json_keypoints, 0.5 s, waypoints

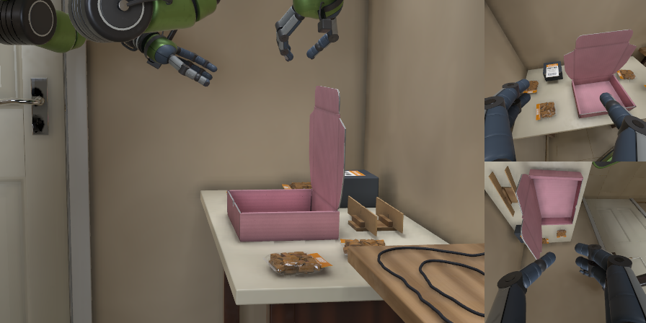R 522 -87 372, 9 64 -77, -98 21 6, 29, tips 0 -23 145, 12 23 147, -12 23 147. L 495 270 314, 78 -38 -50, -51 -85 -15, 107, tips 0 63 146, 12 -61 147, -12 -61 147. Base. Camera -243 -1284 366, 47 87 -14, 88 -47 1
{"right": {"points": [510.7, -163.1, 464.3, 545.7, -92.0, 370.9, 497.7, -81.6, 373.9], "thumb": [0.0, -23.5, 145.4], "index": [11.5, 22.9, 146.6], "middle": [-11.5, 22.9, 146.6]}, "left": {"points": [401.6, 315.5, 374.3, 462.7, 215.9, 305.0, 527.3, 323.7, 323.7], "thumb": [0.0, 62.7, 145.5], "index": [11.5, -61.4, 146.8], "middle": [-11.5, -61.4, 146.8]}, "base": [0.0, 0.0, 0.000]}

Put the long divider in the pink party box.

{"right": {"points": [509.5, -163.7, 464.6, 544.7, -92.5, 371.3, 496.5, -82.0, 374.2], "thumb": [0.0, -23.7, 145.4], "index": [11.5, 22.5, 146.2], "middle": [-11.5, 22.5, 146.2]}, "left": {"points": [400.4, 314.9, 374.7, 461.4, 215.2, 305.4, 526.3, 323.4, 324.4], "thumb": [0.0, 62.7, 145.6], "index": [11.5, -61.8, 146.8], "middle": [-11.5, -61.8, 146.8]}, "base": [93.7, 22.4, -0.104]}
